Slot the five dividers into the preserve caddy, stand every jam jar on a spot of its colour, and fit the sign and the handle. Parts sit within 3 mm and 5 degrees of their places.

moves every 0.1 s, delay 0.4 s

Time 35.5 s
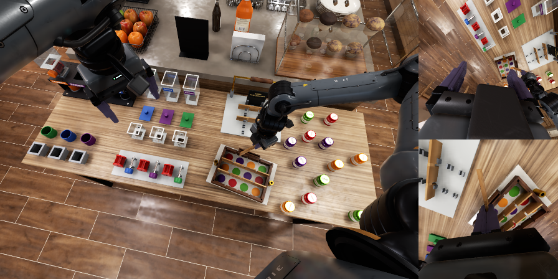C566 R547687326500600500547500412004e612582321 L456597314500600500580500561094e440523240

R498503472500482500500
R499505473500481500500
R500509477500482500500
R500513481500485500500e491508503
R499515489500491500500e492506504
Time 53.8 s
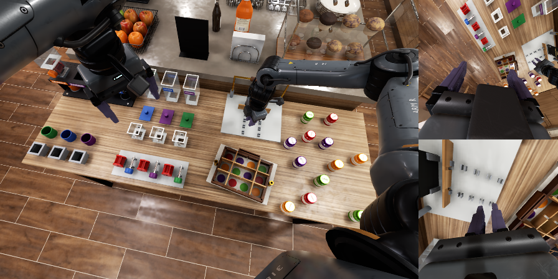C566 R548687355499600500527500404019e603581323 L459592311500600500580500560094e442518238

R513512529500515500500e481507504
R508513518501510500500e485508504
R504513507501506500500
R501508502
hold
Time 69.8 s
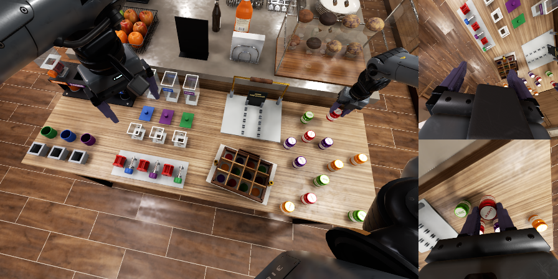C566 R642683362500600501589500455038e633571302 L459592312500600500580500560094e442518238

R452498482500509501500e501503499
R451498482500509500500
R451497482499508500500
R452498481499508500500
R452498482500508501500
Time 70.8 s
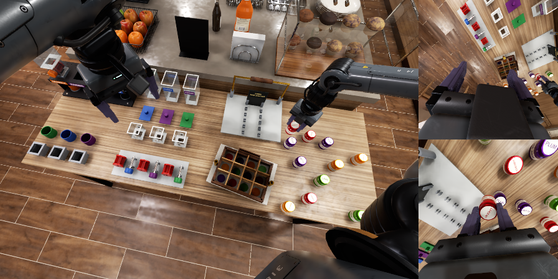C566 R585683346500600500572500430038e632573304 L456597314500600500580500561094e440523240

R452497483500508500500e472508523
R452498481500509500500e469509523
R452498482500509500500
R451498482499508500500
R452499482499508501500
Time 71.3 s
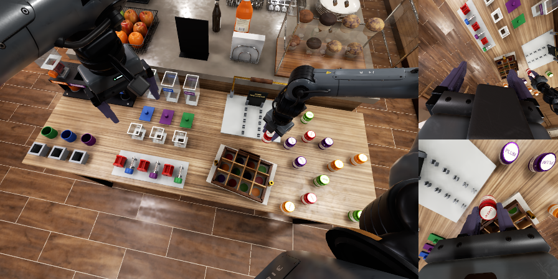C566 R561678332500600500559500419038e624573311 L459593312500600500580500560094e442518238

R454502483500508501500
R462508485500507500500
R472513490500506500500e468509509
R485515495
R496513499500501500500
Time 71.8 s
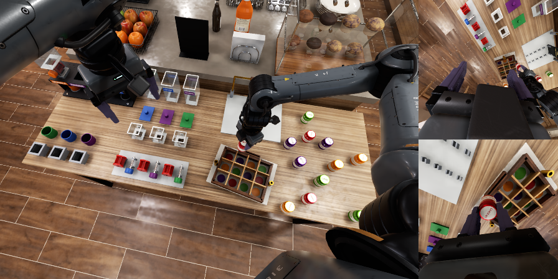C566 R534677322500600500545500411038e604579323 L459592312500600500580500560094e442518238

R500508499
hold
hold
hold
hold
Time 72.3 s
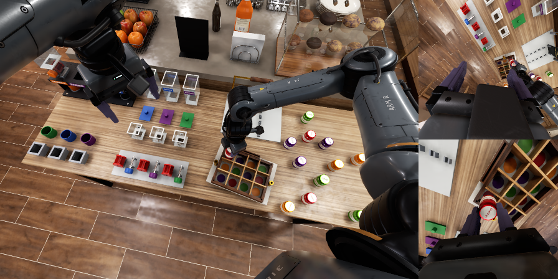C566 R524683319500600500539500408038e590584327 L459592311500600500580500560094e442518238

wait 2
R501503501
R501508501
R500515500
R500521500
R501521500
R500517500
R499509500
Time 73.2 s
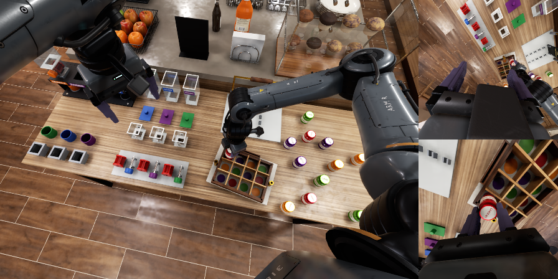C566 R524686319500600500539500408038e590585327 L459592312500600500580500560094e442518238

hold
hold
R500501500501500500511
hold
R500501500500500500500
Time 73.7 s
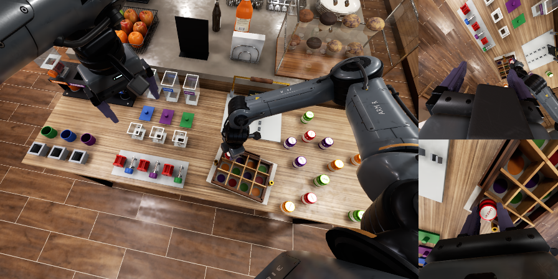C566 R524695319500600500539500408038e588590326 L459592311500600500580500560094e442518238

hold
hold
hold
hold
hold
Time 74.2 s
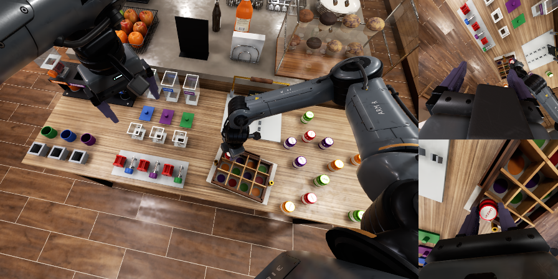C566 R524695319500600500539500408043e588590326 L459592312500600500580500560094e442518238

R500489500
R501477501
R507471505
R515472508
R529480514
R540489520
R546497523e539486485
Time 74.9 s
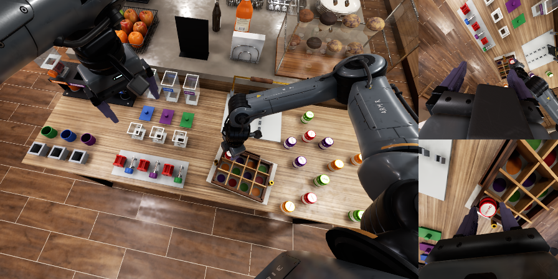C566 R524690319500600500539500408049e589587327 L459592312500600500580500560094e442518238

R547502524e535486484
R547503524
R548503524
R547503524
R547504524
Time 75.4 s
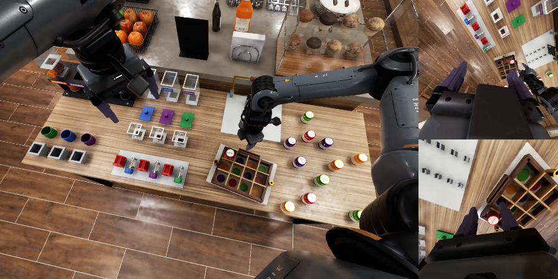C566 R541681327500600500539500408049e607579322 L459592311500600500580500560094e442518238

R547503525
R548503525
R548503524500501500500
R547503524
R547503524
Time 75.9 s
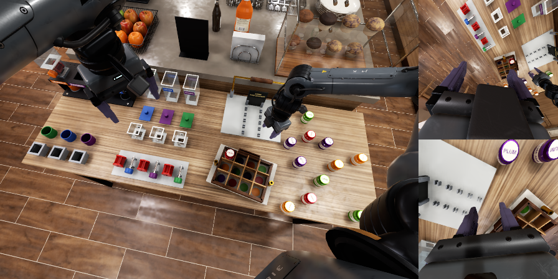C566 R565683339500600500539500408049e623574312 L459592311500600500580500560094e441518238

R547504524
R547504524
R546504524
R543508522
R537513519
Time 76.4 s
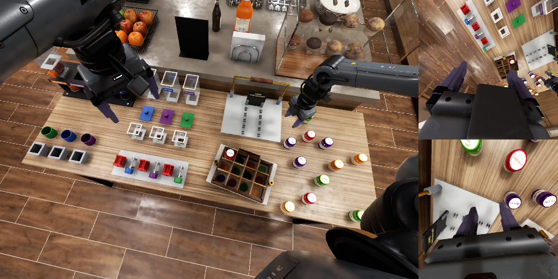C566 R592685353500600499538500408049e629572306 L459592312500600500580500560094e442518238

R522515512
R509514505
R502509501
hold
hold
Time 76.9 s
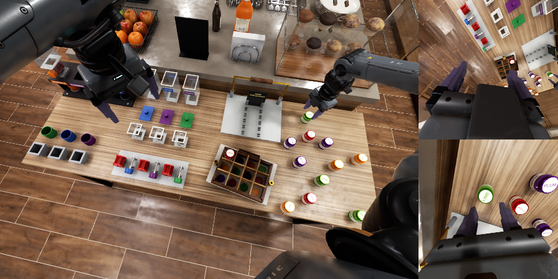C566 R619689367499600500538500408049e627574308 L459592311500600500580500560094e442518238

hold
hold
R501504501
R501509501
R500511500e494503504
R500510500e494502504
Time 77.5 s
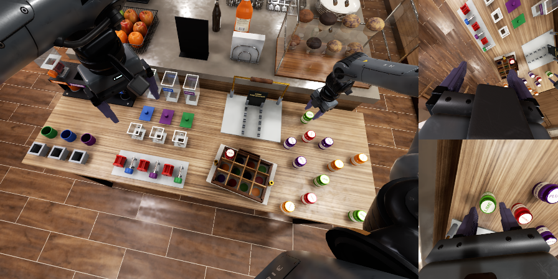C566 R622693368500600500538500408049e625577309 L459592312500600500580500560094e442518238

R500508501
R500507500
hold
R500501500
hold
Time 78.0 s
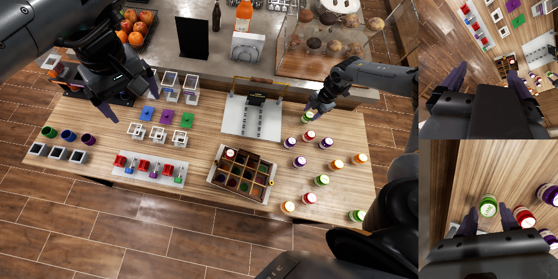C566 R622697368500600500538500408049e622578311 L459592311500600500580500560094e442518238

hold
R500500500500500500460
R500500500500500500460
R500500500500500500460
hold
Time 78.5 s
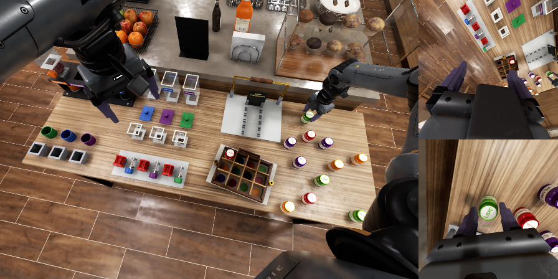C566 R622699368500600500538500408049e621579312 L459592311500600500580500560094e442518238

hold
R500500500500500500461
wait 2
R500489500
R499477499
R498469498
R492466494
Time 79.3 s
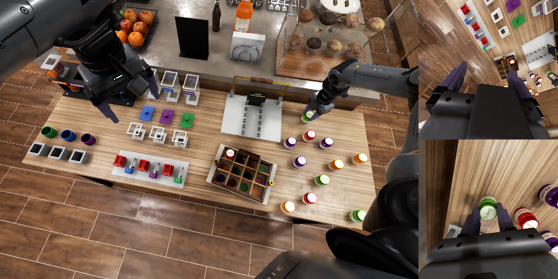C566 R622699368500600500538500408038e621579312 L459592312500600500580500560094e442518238

R480471486
R468480477
R461489471
R459494470
R458497469
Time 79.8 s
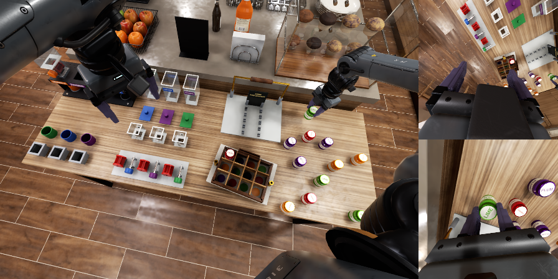C566 R619685366500600500538500408038e628573307 L459592312500600500580500560094e442518238

R458498469
R458498469
R457497469
R457497469
R458498469
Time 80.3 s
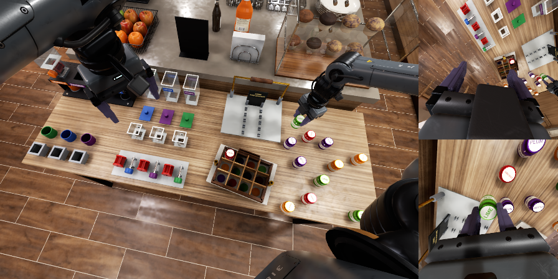C566 R597680350500600500538500408038e633569301 L459592311500600500580500560094e442518238

R458498469
R458497469
R458497469500499500500e478507520
R459498469
R458497470
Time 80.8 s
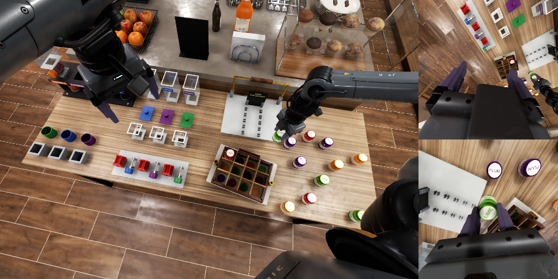C566 R573679333500600500538500408038e631571304 L459592311500600500580500560094e442518238

R458498468
R458499469
R459501470e455513522
R466507475
R475513482
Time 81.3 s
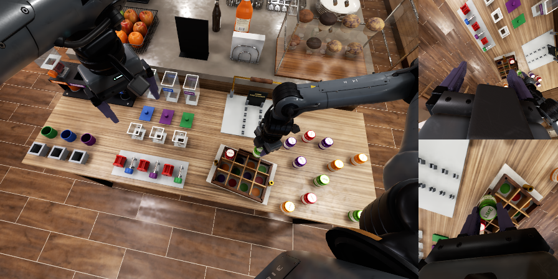C566 R549677315500600500539500408038e618576315 L459592311500600500580500560094e442518238

R488515489
R496514497
R501508500
R500502501
hold
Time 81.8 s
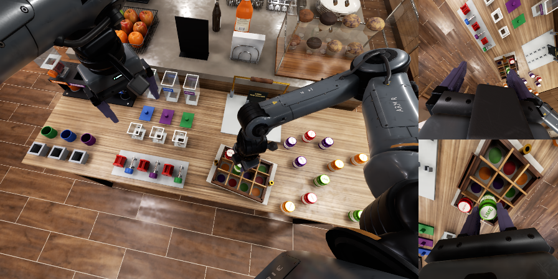C566 R529686305500600500540500408038e593588329 L456597314500600500580500561094e440523240

hold
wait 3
R500503500
R500508500
R500516499
R500522500
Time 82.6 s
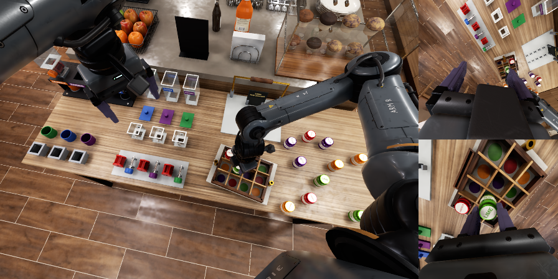C566 R528689305500600500540500408038e591591329 L456597314500600500580500561094e440523240

R500521500
R501516500
R500509500
hold
hold
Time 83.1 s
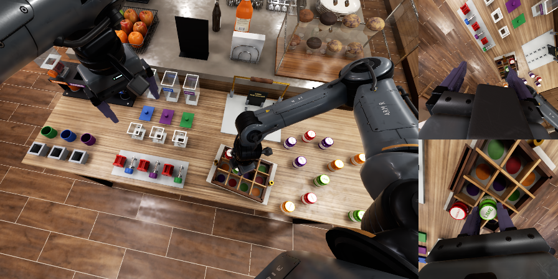C566 R528697305500600500540500408038e590594329 L456597314500600500580500561094e440523240

R500500500
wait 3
R499500500500500500511
hold
hold
R500500500
hold
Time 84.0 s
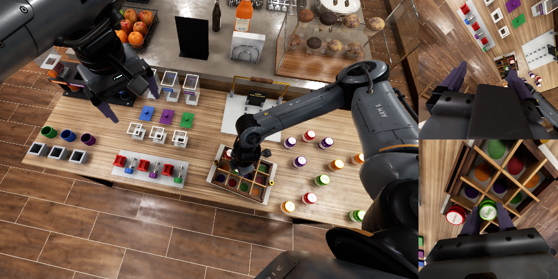C566 R529700305500600500540500408038e590596328 L456597314500600500580500561094e440523240

hold
hold
R500490500
R502479501
R511474504
R523475507
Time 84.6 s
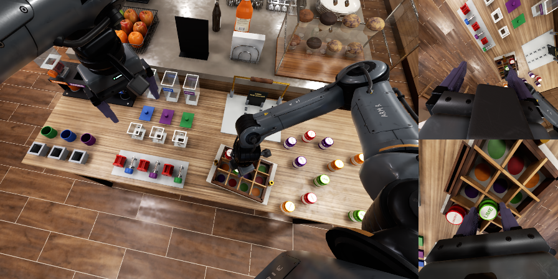C566 R529700305500600500540500408049e590596328 L456597314500600500580500561094e440523240

R536482511
R547491514
R551498515
R552501516
R551502516
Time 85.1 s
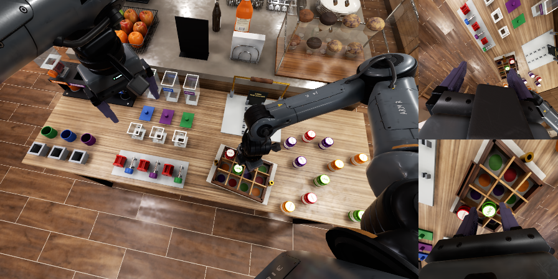C566 R536688307500600500540500408049e597590327 L456597314500600500580500561094e440523240

R551501516
R552501516
R552502516
R552502516
R551501516e519487473
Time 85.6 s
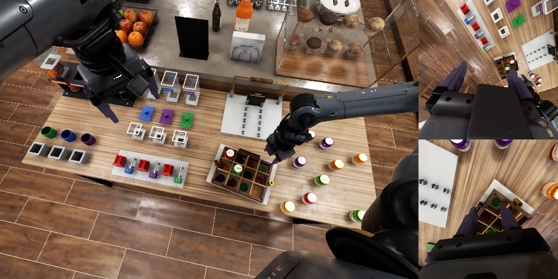C566 R564688316500600500540500408049e624579312 L456597314500600500580500561094e440523240

R551501516e516491475
R551502516500501500500e512491479
R551502516
R552502515
R551503516
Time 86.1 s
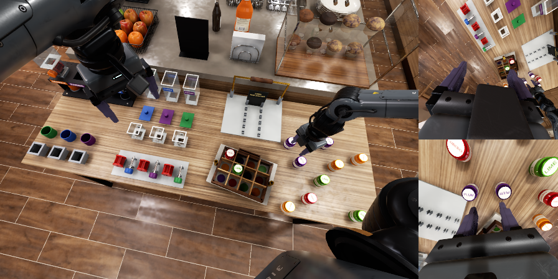C566 R593688325500600500540500408049e638569296 L456597314500600500580500561094e440523240

R549504516
R542510513
R532515510
R516517506
R505515501
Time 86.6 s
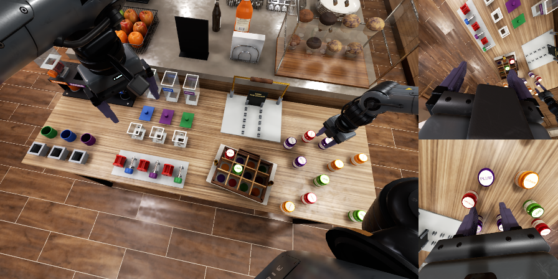C566 R625685330500600500538500408049e644560284 L459592312500600500580500560094e442518238

R500509500
hold
hold
hold
hold
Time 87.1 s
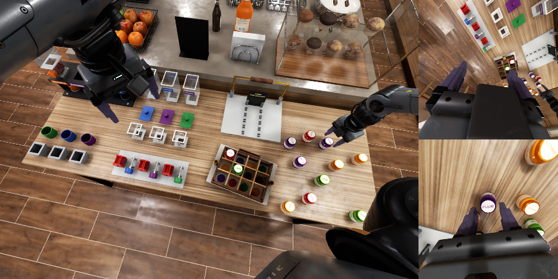C566 R636693333500600500538500408049e642563288 L459592311500600500580500560094e442518238

R500506500
R500513500
R500514499
R500512500
hold
R499502500
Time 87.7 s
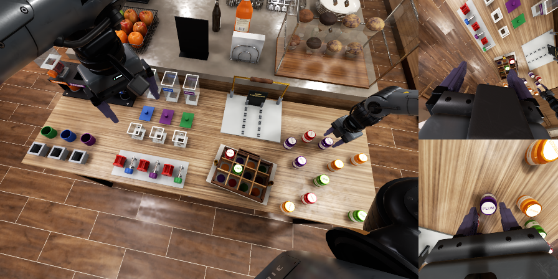C566 R636695334500600500538500408049e642564289 L459592312500600500580500560094e442518238

hold
hold
R500500500500500500460
R500500501500500500460
R500500501500500500460
hold
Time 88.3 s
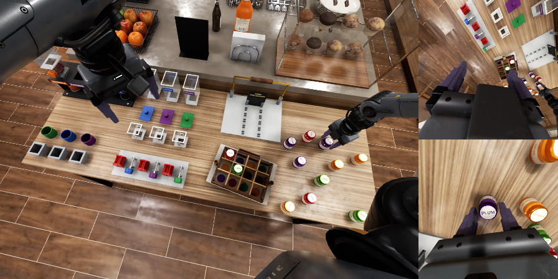C566 R636699333500600500538500408049e640566293 L459592312500600500580500560094e442518238

hold
R500500500500500500460
hold
hold
hold
hold
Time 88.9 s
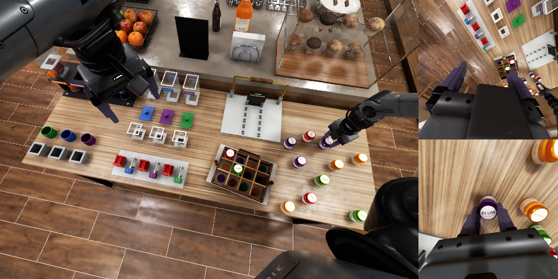C566 R636699334500600500538500408038e640566293 L459592312500600500580500560094e442518238

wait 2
R500489500
R499477499
R496468498e513487477
R488465496
R474471492
R460481487
R452490484
R450496483
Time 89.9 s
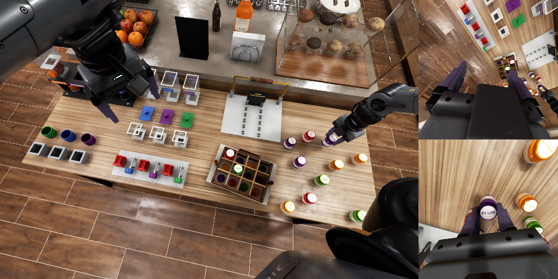C566 R635688333500600500538500408038e643562286 L459592311500600500580500560094e442518238

R449498484
R449498483e495510512
R449498483
R449498484
R449498484
